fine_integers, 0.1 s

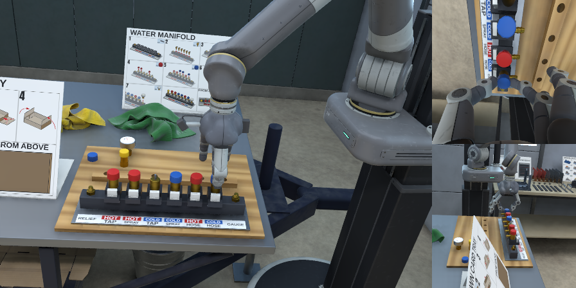R 505 138 126, -3 2 -100, -9 -100 -2, 22, tips 0 -24 175, 30 95 176, 0 21 177, -30 95 176. Camera 699 988 707, -18 -85 -49, -98 15 10
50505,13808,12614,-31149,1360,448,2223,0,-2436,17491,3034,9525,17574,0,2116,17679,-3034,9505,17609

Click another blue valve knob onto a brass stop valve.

50457,13794,12477,-31141,1357,481,2437,0,-2642,17436,3034,9483,17592,0,2212,17623,-3034,9494,17617
